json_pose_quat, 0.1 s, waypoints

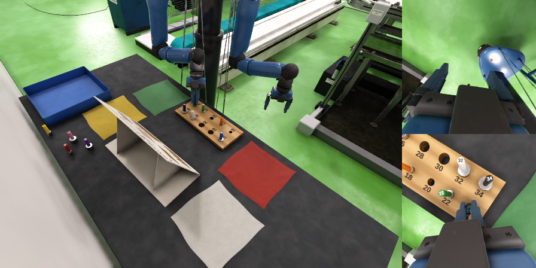R 327 13 58, 44 5 -89, 12 -99 0, 13. L 250 440 32, 0 0 -100, 0 -100 0, 94. Base. Camera 1181 192 786, -65 -11 -75, -20 98 3
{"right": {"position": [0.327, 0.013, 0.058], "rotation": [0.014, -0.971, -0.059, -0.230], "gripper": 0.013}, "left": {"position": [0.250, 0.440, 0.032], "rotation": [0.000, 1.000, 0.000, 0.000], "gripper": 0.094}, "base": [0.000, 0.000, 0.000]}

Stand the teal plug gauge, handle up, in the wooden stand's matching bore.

{"right": {"position": [0.327, 0.013, 0.059], "gripper": 0.038}, "base": [0.000, 0.000, 0.001]}
